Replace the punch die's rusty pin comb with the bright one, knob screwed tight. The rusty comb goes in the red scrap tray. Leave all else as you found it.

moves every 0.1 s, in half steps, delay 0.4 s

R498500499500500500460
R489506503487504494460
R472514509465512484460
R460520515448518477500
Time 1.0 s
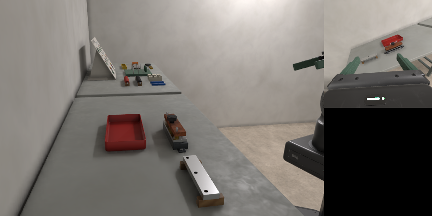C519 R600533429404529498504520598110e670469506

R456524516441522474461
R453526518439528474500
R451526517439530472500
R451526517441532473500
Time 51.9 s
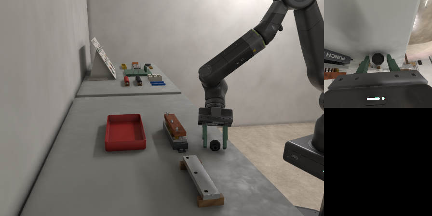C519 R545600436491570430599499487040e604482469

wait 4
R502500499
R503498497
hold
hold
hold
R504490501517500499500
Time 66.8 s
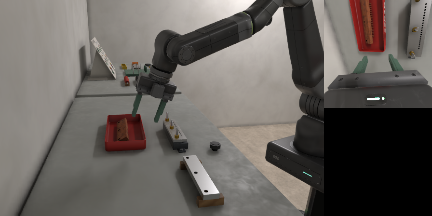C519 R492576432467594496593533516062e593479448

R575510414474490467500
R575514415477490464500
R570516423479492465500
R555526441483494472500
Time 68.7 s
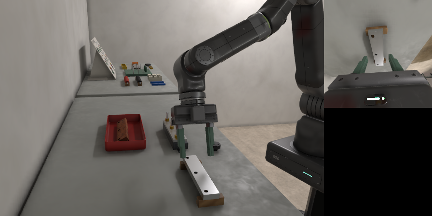C519 R524586396507590457598500518062e594480442

hold
R505516489
R507536475
R508546471
R507542477
R504530485500500500500
R505518491
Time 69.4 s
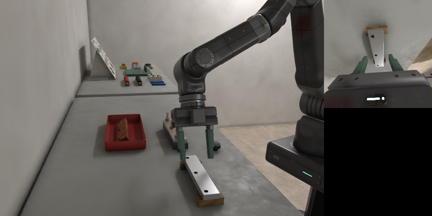C519 R525590393507590457598500518062e592482440

R503506497
hold
R502500501500500500460
R502500501500500500460
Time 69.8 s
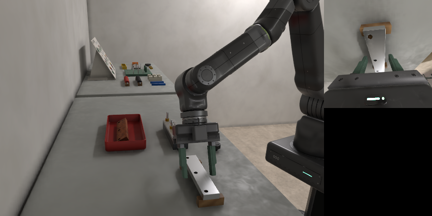C519 R525598389508590458598500518062e590485437

R502498501500500500460
hold
R501498502500500500460
R501498502500500500462
hold
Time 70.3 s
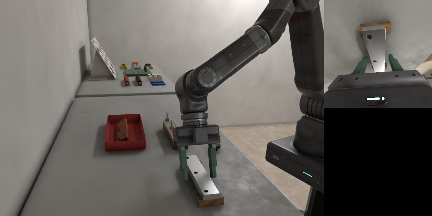C519 R526598389508590458598500518058e589485436

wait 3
R502472501
R501444502
R499416504
R499406512
R494412534
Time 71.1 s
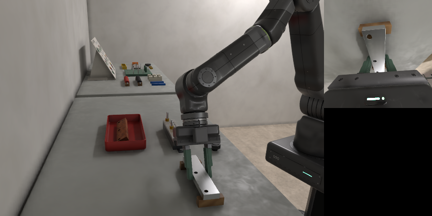C519 R526598389508590458598500518038e590484437

R491430560
R486454585
R483472601
R483482610
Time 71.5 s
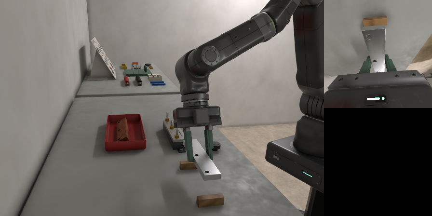C519 R525581391508590458598500518038e597478442

R483488610
R485494610
R483498610
R483502610
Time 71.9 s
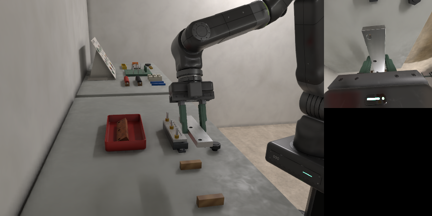C519 R522573410508590458598500518038e598475452

R483506608
R485510602
R488512592
R491520568
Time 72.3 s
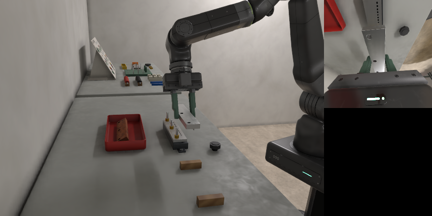C519 R517572434508590457598500518038e595476460

R495530540
R499528516
R501516504
R502504499
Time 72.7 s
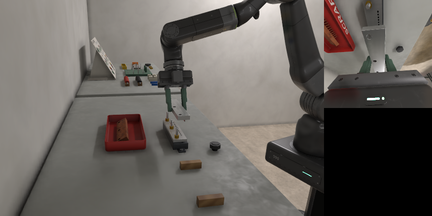C519 R514576455508590458598500518038e590478468

hold
hold
hold
hold
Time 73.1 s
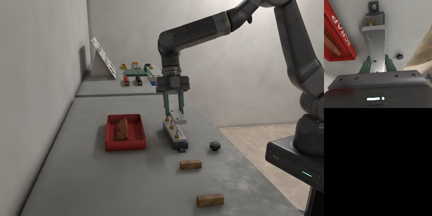C519 R513582458508590458598500518038e587480469

hold
R502494499
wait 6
R504504499
R504514501
R502518501
R502516501
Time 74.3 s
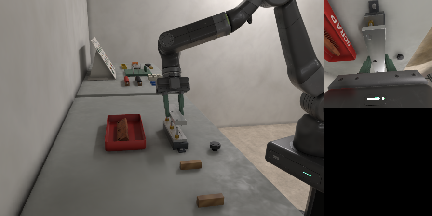C519 R513582458508590458598500518038e588480468

R504518499
R502522499
R502518501
R502512501
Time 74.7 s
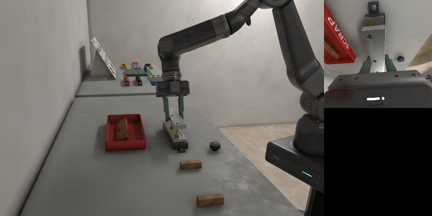C519 R513586458508590458598500518038e586481468

hold
hold
hold
R502500499500500500520
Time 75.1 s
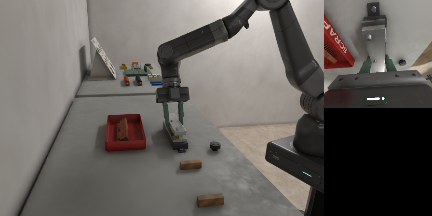C519 R513591458508590458598500518038e583483468

hold
hold
hold
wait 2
R503486505
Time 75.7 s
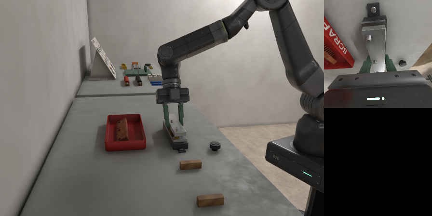C519 R513591458507590458598500518048e583483468

R500464515500498500500
R504450514501492504494
R512450501504482509500
R528464483508468517500
R547484466514452523500
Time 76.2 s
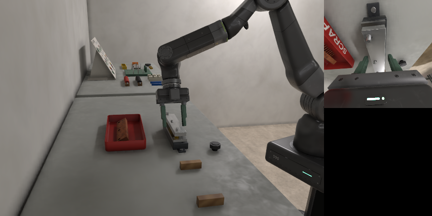C519 R513590459508590458598500518058e584482469

R563496454520442525500
R568500451522438523500
R568500451523438521500
R568500453522438517500
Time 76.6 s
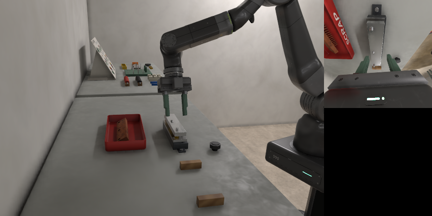C519 R517581458506593463593508536052e593477466

R568500453523436513500
R566502453524436511500
R555512460521442508500
R536532475513452504500
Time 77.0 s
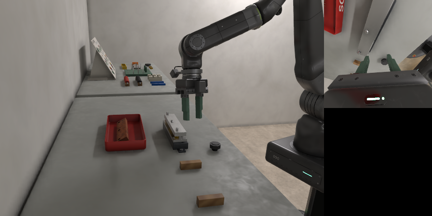C519 R531581448503598481565512575052e608470459

R520540487506466502500
R507530496502482501500
R502514499500494500500
hold
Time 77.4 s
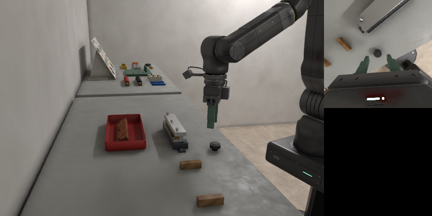C519 R544584439500600498524502597052e615469454

R502500501
hold
hold
hold
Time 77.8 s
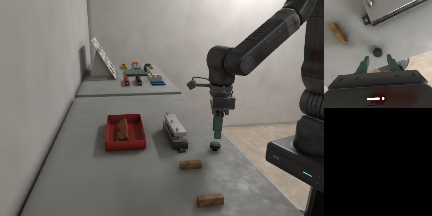C519 R545589437500600500512500599052e613469452

hold
R499500502
hold
hold
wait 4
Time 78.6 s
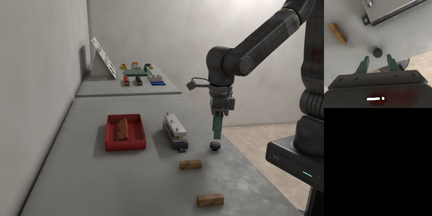C519 R545589438500600500513500599052e613469452

R502518501
R500538500
R500548500
R500544500
R502530501
R502518501
hold
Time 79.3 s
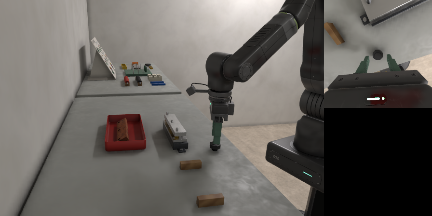C519 R545596438500600500513500599052e608471450

R502502501
R502500501500500500460
R502498501500500500460
R502498501500500500460
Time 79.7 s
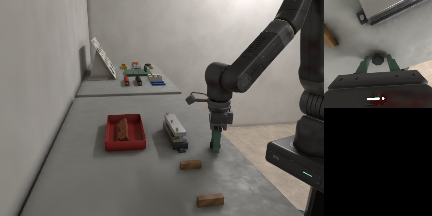C519 R545601438500600500513500599052e605473449

R502498501500500500460
R500500500500500500490
R500500500500500500490
R502500501500500500490
hold
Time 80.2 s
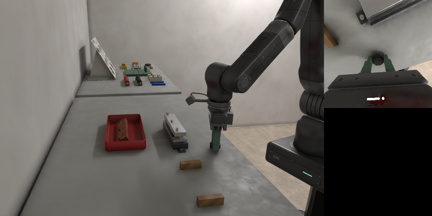C519 R545601438500600500513500599032e605473449

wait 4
R502472501
R502440501
R500416500
R496412505
R472428519500498500500
R446454534
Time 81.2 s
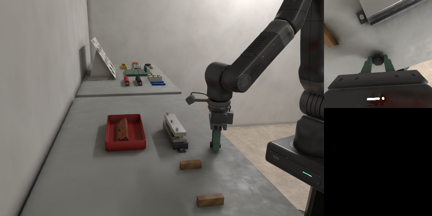C519 R545597437500600500513500599032e609471451

R423480549
R412494558
R409500561
R412500558499498502500
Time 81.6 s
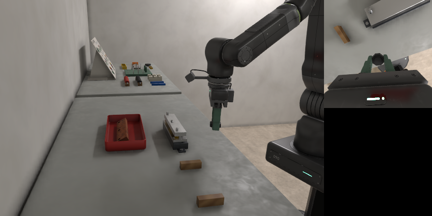C519 R541581440500600500512500599032e614469455

R425502551
R441504539
R467508522
R487512509
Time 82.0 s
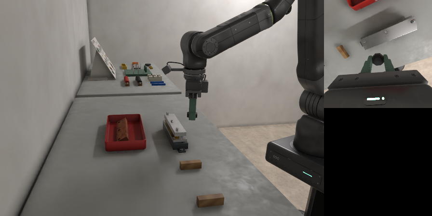C519 R522579452501600500511500599032e599474457

R499508502
hold
hold
hold
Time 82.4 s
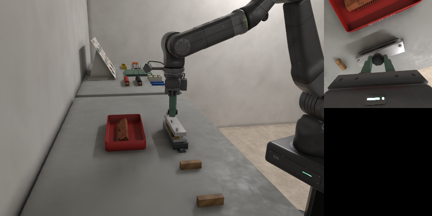C519 R511581459500600499511501599032e592478458

hold
R502498499
R503498497
hold
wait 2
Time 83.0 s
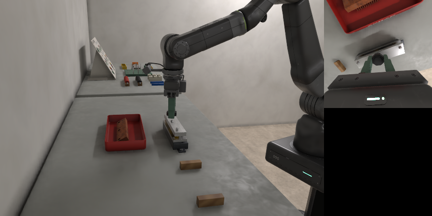C519 R511582459500600500511500599032e592478458

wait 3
R504504501
R504510501
R504510501
R502508499
R502508499
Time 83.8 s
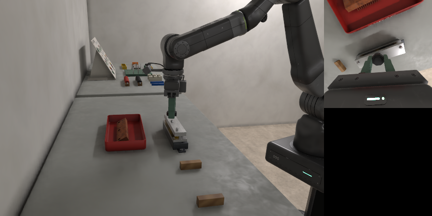C519 R511582459500600500511500599032e592478458

R502506499
R502502501
hold
hold
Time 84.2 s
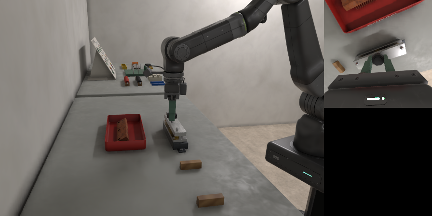C519 R511585459500600500511500599033e591479458

R502502501500546500500
R502502501500592500500
R502502501500610500500
R502502501500612500500
R502502501500614500500
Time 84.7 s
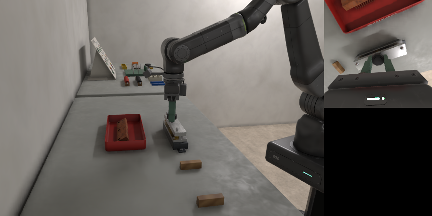C519 R511585459500600500515500599032e591479458

R502502501500614500500
R504502501501612498500
R504502501501612498500
R504502501500614500500
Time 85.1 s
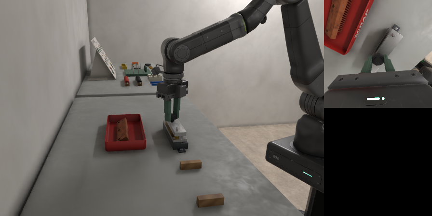C519 R511585459500600499582501558032e591479458

R504502501500614500500
R504502501501612498500
R504502501501612498500
R504502501500612500500
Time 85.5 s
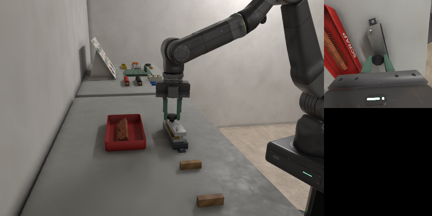C519 R511585459500600499598500478032e591479458

R504502501501614498500
R504502501501614498500
R504502499500612500500
R504502499500612500500
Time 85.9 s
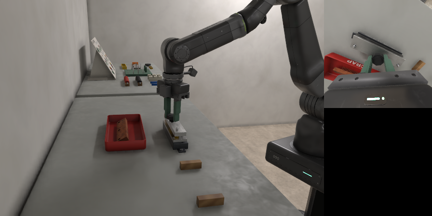C519 R511585459500600500549500413032e591479458

R504502499501614498500
R504502499500614500500
R504502499500612500500
R504502499500612500500
